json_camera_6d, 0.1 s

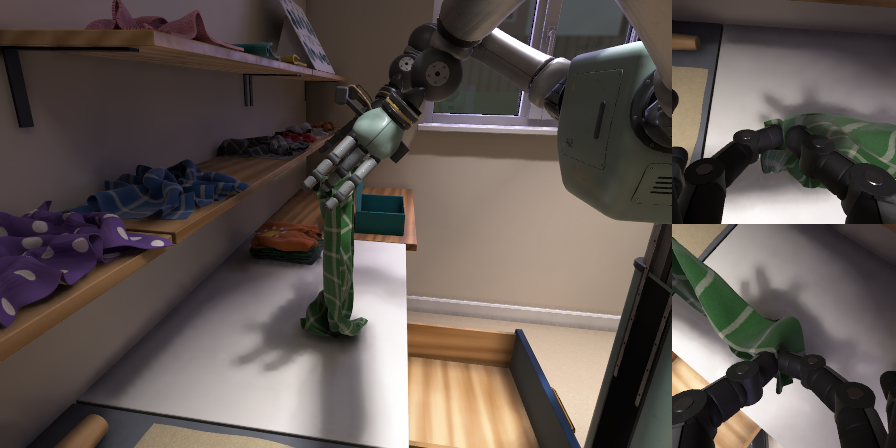R 32 -137 863, -53 85 -5, -53 -29 80, 0, tips 0 -13 142, 23 89 140, 0 1 146, -23 78 145. L -9 -70 668, -68 65 35, 18 -31 93, 0, tips 0 10 145, 23 -77 146, 0 -7 147, -23 -78 145. Base. Camera 1268, 2 -95 -32
{"right": {"position": [0.032, -0.137, 0.863], "rotation": [-0.661, -0.445, -0.604, -0.532, -0.290, 0.795], "gripper": 0.000, "thumb": [0.000, -0.013, 0.142], "index": [0.023, 0.089, 0.140], "middle": [0.000, 0.001, 0.146], "ring": [-0.023, 0.078, 0.145]}, "left": {"position": [-0.009, -0.070, 0.668], "rotation": [-0.714, -0.694, -0.094, 0.179, -0.310, 0.934], "gripper": 0.000, "thumb": [0.000, 0.010, 0.145], "index": [0.023, -0.077, 0.146], "middle": [0.000, -0.007, 0.147], "ring": [-0.023, -0.078, 0.145]}, "base": [0.000, 0.000, 0.000]}

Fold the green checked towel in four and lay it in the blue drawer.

{"right": {"position": [0.029, -0.163, 0.853], "rotation": [-0.645, -0.463, -0.608, -0.540, -0.288, 0.791], "gripper": 0.000, "thumb": [0.000, 0.014, 0.127], "index": [0.023, 0.090, 0.140], "middle": [0.000, -0.039, 0.109], "ring": [-0.023, 0.078, 0.144]}, "left": {"position": [-0.011, -0.097, 0.657], "rotation": [-0.690, -0.717, -0.101, 0.187, -0.311, 0.932], "gripper": 0.000, "thumb": [0.000, -0.006, 0.137], "index": [0.023, -0.077, 0.146], "middle": [0.000, 0.020, 0.132], "ring": [-0.023, -0.078, 0.145]}, "base": [0.000, 0.000, 0.000]}
